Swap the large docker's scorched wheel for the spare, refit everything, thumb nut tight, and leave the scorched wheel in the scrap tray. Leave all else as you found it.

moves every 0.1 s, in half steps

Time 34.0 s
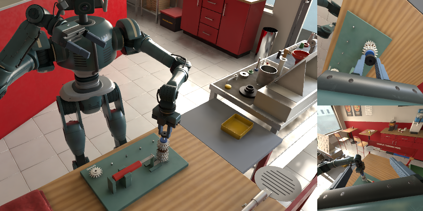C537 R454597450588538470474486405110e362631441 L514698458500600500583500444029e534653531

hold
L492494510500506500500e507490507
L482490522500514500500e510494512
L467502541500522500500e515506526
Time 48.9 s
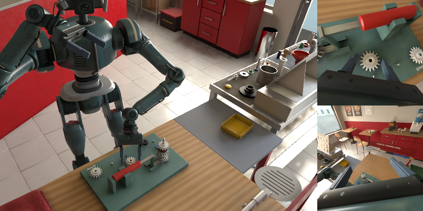C537 R454597450588538470474486405110e362631441 L478735452505581442400500491067e529669533

L500472500
L500460500
L502444502
L511432504
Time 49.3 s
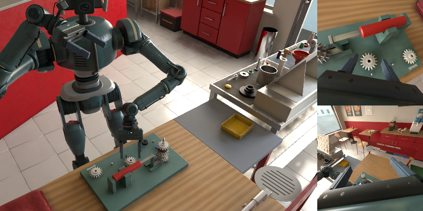C537 R454597450588538470474486405110e362631441 L478726452505581442400500491067e531665533

L529416511500502500500e534446516
L548408519e545434532
L568410526
L583418529502502500500
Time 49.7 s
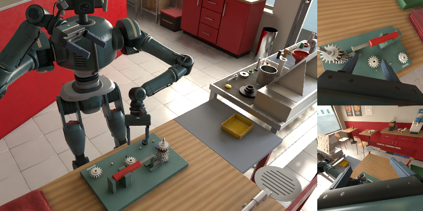C537 R454597450588537470474486405110e362631441 L488707456505581442400500491067e540652541

L593426521
L597438508500502500500
L587484496
L571534489
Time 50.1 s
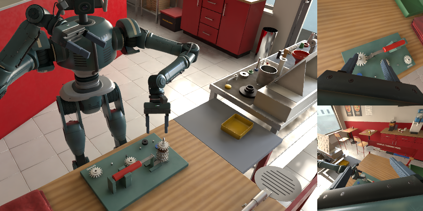C537 R454597450588537470474486405110e362631441 L508696458504582443400500493067e546645554

L541562490
L516566497500502500500e496522499
L502556500e495520497
L500542500e495518497
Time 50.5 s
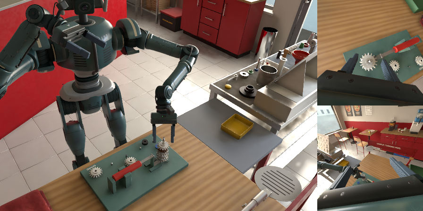C537 R454597450588538470474486405110e362631441 L514709457503582443400500494067e546649555

L498530500e497510496
L500518500
hold
L500504502
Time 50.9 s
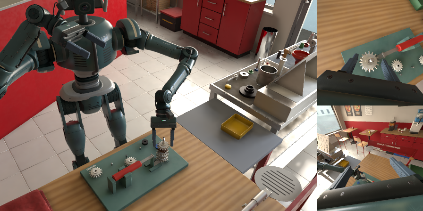C537 R454597450588538470474486405110e362631441 L514714457503582443400500494067e545651555

hold
hold
hold
L500500500500498500483
L500500502
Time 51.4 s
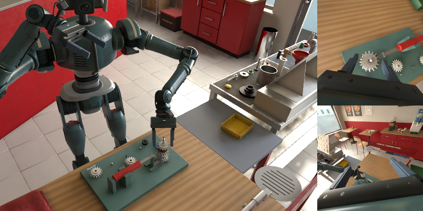C537 R454597450588538470474486405110e362631441 L514714457504582443400500493063e545651555

L498500502500498500500
L500500500500496500500
L500496500
L500490500500500500494
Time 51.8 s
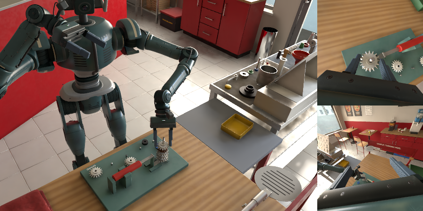C537 R454597450588538470474486405110e362631441 L514714457505582443400500491054e545651555

L500478500
L500468500
L498458500
L498452500
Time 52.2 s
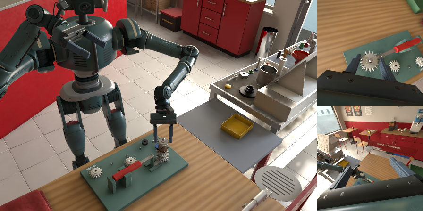C537 R454597450588538470474486405110e362631441 L514707457505582443400500492054e546649555

L500444500
L494442501
L470466512
L443496523
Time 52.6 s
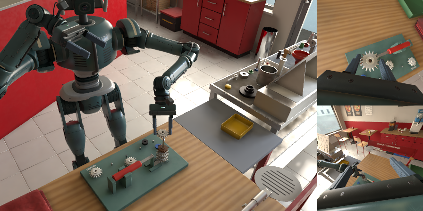C537 R454597450588538470474486405110e362631441 L511697459505582443400500492054e547645555

L428530528e492514481
L424558530502500500500
L443584523
L466602514
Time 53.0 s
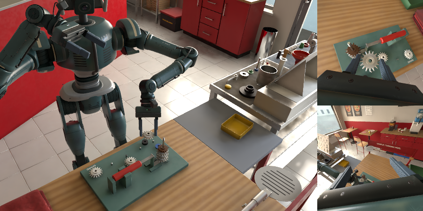C537 R454597450588538470474486405110e362631441 L496708464505582443400501491054e544651551

L485606507
L496598503e486544499
L500576500e490530500
L502556502e490524500
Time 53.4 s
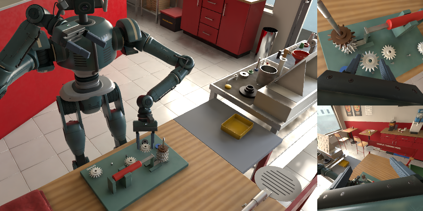C537 R454597450588538470474486405110e362631441 L494728465505582443400500492054e541662550

L502540502
L500526500
L500516500
L502508500
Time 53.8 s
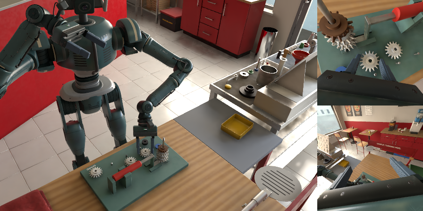C537 R454597450588538470474486405110e362631441 L494735465505582443400500492054e540665550

L500504500
hold
hold
L500500500500500500513
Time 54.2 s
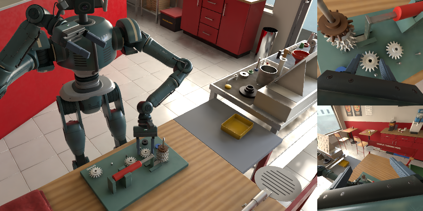C537 R454597450588538470474486405110e362631441 L494735465505582443400500492055e539665551

L500500500500498500500
L500498500
L500496500
L500490500
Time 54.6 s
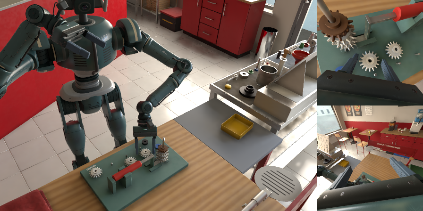C537 R454597450588538470474486405110e362631441 L494735465505582443400500491067e539665550

L500484500
L500472500
L500460500
L502450500500494500500
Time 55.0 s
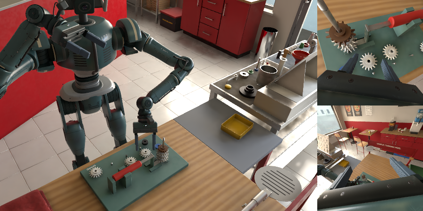C537 R454597450588538470474486405110e362631441 L494728465506582443401500490067e541663551

L506440499500486500500e509474494
L520426498498478500500e509468494
L540422495498472498500e510468500
L565444480498468498500e508476500
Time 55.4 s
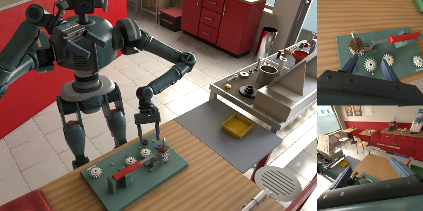C537 R454597450588537470474486405110e362631441 L501712464517581444404500472067e543657550

L579474467498468500500e504486497
L569502467498474500500e499498494
L547518471498482498500
L523530483
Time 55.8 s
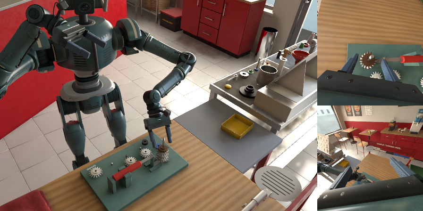C537 R454597450588538470474486405110e362631441 L514713457526580446410500456067e543656549

L507534495
L500528500
L498516500
L498508500
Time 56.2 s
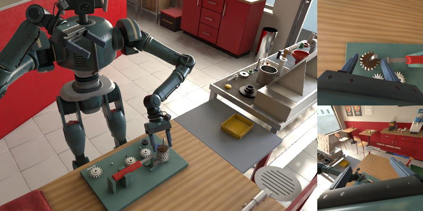C537 R454597450588538470474486405110e362631441 L514718457526580446410500456067e542658549

L500504500
hold
hold
hold
L500500500500498500483
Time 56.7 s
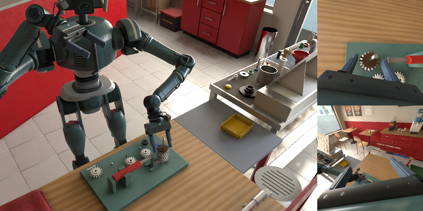C537 R454597450588538470474486405110e362631441 L514719457526580446410500456067e541659549

L502500498500496500500
hold
L500500500500498500500
L500494502
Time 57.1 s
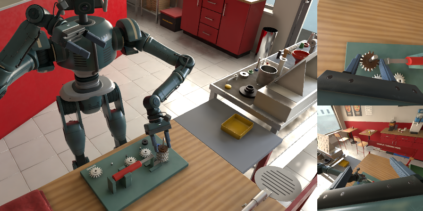C537 R454597450588538470474486405110e362631441 L514719457528580447411500454053e541659548

L500486500
L500474500500500500495
L500462500
L498448500
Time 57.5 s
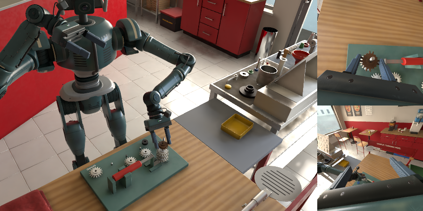C537 R454597450588538470474486405110e362631441 L514712457528580447411500454053e542657548

L500436500e507466497
L500428500
L502424502
L521426514500498500500
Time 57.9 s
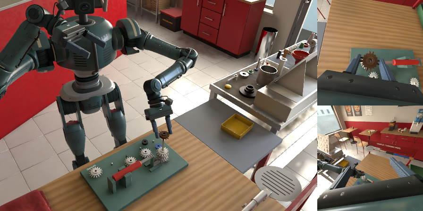C537 R454597450588538470474486405110e362631441 L515696458528580447411500454053e544650548

L544436528500496500500
L572472546500494500500
L592508558500492500500
L599528563500492500500e516492597
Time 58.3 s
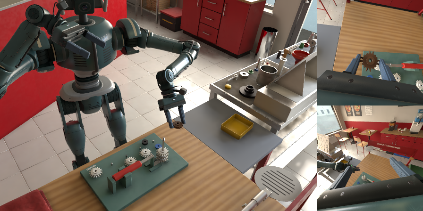C537 R454597450588538470474486405110e362631441 L532692468530580448414500450053e548646563

L597534563500492500500e509490592
L599534563500492500500
L597534563500492500500
L599534563500492498500
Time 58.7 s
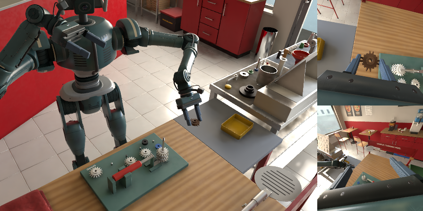C537 R454597450588538470474486405110e362631441 L553700482533580450417500445053e549644582

L599534563500492498500
L599532563500492500500
L599532563500490500500
L599534563500490498500
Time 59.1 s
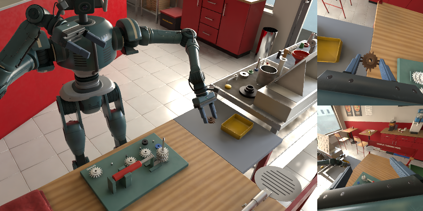C537 R454597450588538470474486405110e362631441 L575707496536580453420500439053e547642594

L599534563500492498500
L599532563500492500500
L597532563500492500500
L600532565500492498500
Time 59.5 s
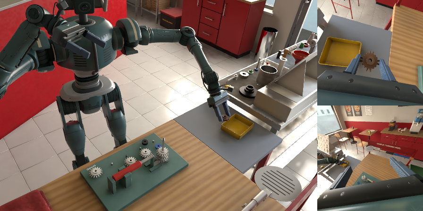C537 R454597450588538470474486405110e362631441 L597715510539580455424500435053e545642599

L599532563500492498500
L595534560500490498500e505506485
L583534552500492498500
L564530539500494498500
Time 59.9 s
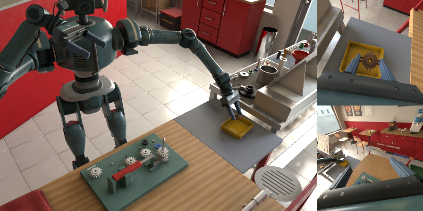C537 R454597450588538470474486405110e362631441 L616723522542580457428500431053e546644596

L537530526500494500500
L519520513
L505510503
hold
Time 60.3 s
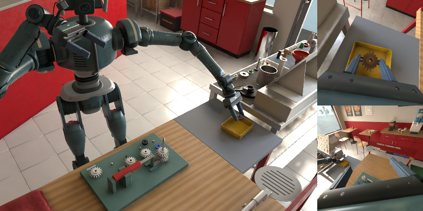C537 R454597450588538470474486405110e362631441 L620726525543580457429500429053e547646593

L498502498
hold
hold
L499508496
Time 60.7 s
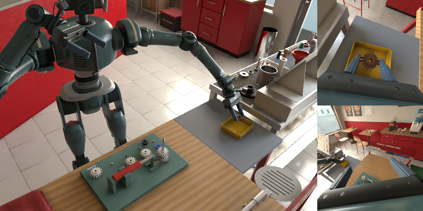C537 R454597450588538470474486405110e362631441 L619727524543580458429500429053e547647593

L499516492
L498524490
L499530492
L499536494
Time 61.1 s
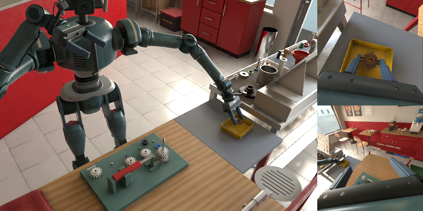C537 R454597450588538470474486405110e362631441 L619733522542580457429500429053e547649590

L501538496
L502534498
L502526500
L500516500
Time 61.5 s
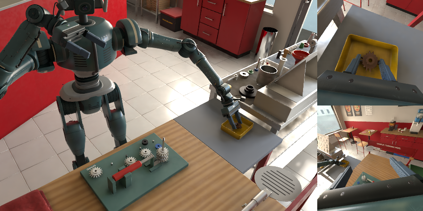C537 R454597450588538470474486405110e362631441 L619740522542580457429500429053e547654586

L500508502
L500504500
hold
hold
hold
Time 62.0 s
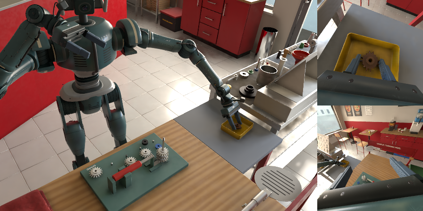C537 R454597450588538470474486405110e362631441 L619740522542580457429500429053e546655586

L500498500500500500511
hold
L500498500500498500500
L500496500
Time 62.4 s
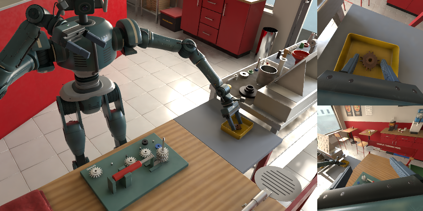C537 R454597450588538470474486405110e362631441 L619740522543580458430500429064e547654586

L500492500
L500488500
L500478500
L498466500
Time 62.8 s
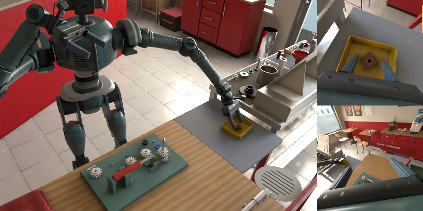C537 R454597450588538470474486405110e362631441 L619736522543580458430500429064e547652587

L498454500
L494448499500502500503
L465456486500506500500
L432470474500510502500
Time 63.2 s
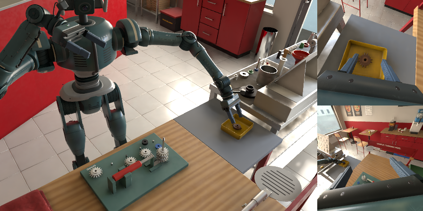C537 R454597450588538470474486405110e362631441 L614726520542580457428500431067e547646593

L401484462500514502500
L386496456500518500500
L377502454500520500500
L375502452500522500500
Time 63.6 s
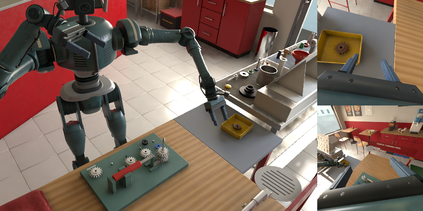C537 R454597450588538470474486405110e362631441 L589725511536580452419501441067e545643599

L377500454500522502500
L377502454500522502500
L377502454500520500500e505504483
L377502454500520500500
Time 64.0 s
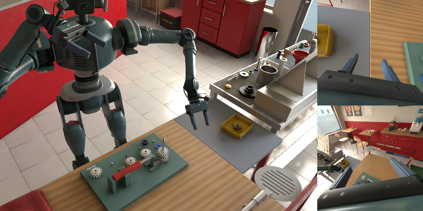C537 R454597450588538470474486405110e362631441 L562724501528580446411501454067e545644598

L379500453500522500500
L378502456500522502500
L375502454500520502500
L377502454500520500500
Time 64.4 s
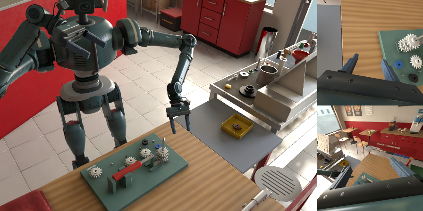C537 R454597450588538470474486405110e362631441 L535724491519580443405500469067e547649590

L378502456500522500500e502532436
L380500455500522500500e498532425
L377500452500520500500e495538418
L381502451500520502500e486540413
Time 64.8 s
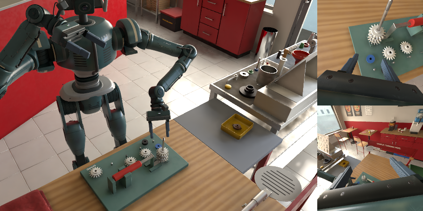C537 R454597450588538470474486405110e362631441 L508724480510579440401500484067e547657574

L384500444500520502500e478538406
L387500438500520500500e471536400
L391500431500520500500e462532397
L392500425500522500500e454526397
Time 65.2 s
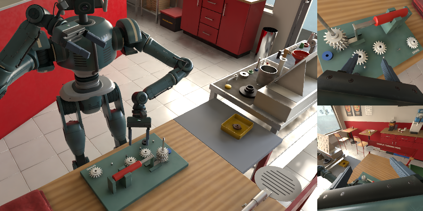C537 R454597450588538470474486405110e362631441 L483724466500579439400500500067e540665552

L396498422500522500500e447518400
L396500424500520502500e442512405
L396498424498520502500e434508409
L396498424498520500500e427504414
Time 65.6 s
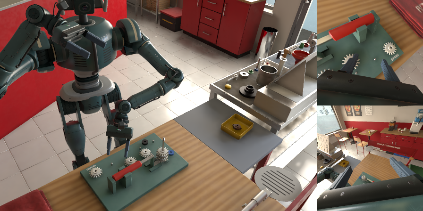C537 R454597450588538470474486405110e362631441 L460724449491579440401500516067e527668530

L401500427500520500500
L410504433500520500500
L432510450498516500500
L455518466498512502500
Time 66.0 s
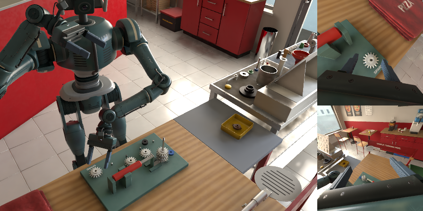C537 R454597450588538470474486405110e362631441 L442725436483579442404500529067e511669516

L481518483
L495514495
L500510500
hold
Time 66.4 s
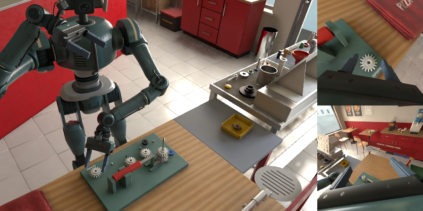C537 R454597450588538470474486405110e362631441 L441728435482579442405500530067e508670515

hold
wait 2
L501514504500504500500
L501526506
L501530504500502500500
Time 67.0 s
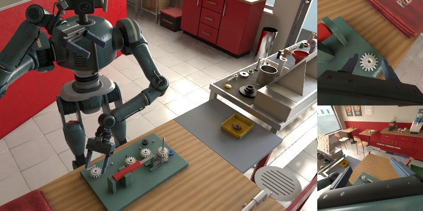C537 R454597450588538470474486405110e362631441 L441731436481579442405500532067e508672516

L498528502
L500520502
L500512500500500500483
hold
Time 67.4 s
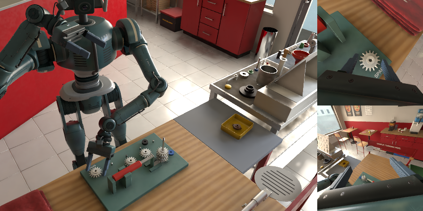C537 R454597450588538470474486405110e362631441 L441735436480579442405500532066e507674517

L500502500500498500500
Le499496496
L500500500500498500500
L500494500
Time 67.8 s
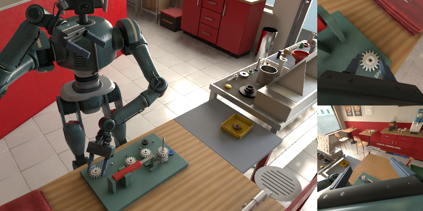C537 R454597450588538470474486405110e362631441 L441736436481579442405500531054e507673516

L500486500500498500494
L502472500
L504460501
L520452508500496500500
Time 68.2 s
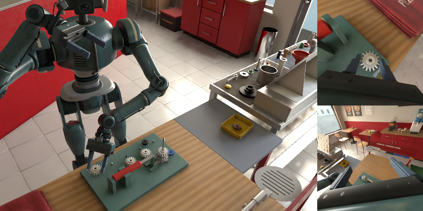C537 R454597450588538470474486405110e362631441 L441730436482579441405500530054e509671516

L542450519500492500500
L573448531500488500500
L595444541500484500500e578466546
L604444546500482500500e580462556
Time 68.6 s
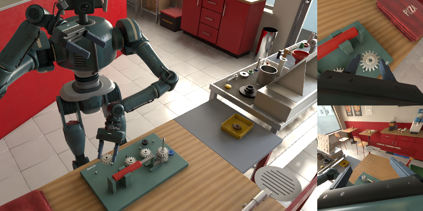C537 R454597450588537470474486405110e362631441 L456719442487579440402500521054e522665523

L607444547502480500500e575462563
L607446547502480500500e568462569
L608444547500480500500e563460574
L609446549500480500500
